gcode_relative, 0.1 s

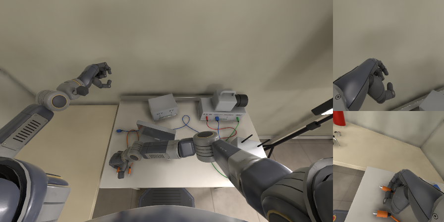R 236 261 9, -28 8 -96, 27 96 0, 0, tips 18 35 105, 19 56 107, 6 44 68, -10 40 60, -21 40 54. L 558 254 373, 50 -50 -71, -82 -1 -57, 12, tips 17 -28 107, 18 -66 108, 6 -43 74, -10 -40 66, -21 -39 60. Base. Head 0 56. Camera 104 3 778, 56 0 -83, 0 -100 0

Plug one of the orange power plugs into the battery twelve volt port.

T1 G91 G1 X-0.2 Y0.2 Z6.6
T2 G91 G1 X0.0 Y0.0 Z0.0 A0.0 B0.0 C0.0 S12.3
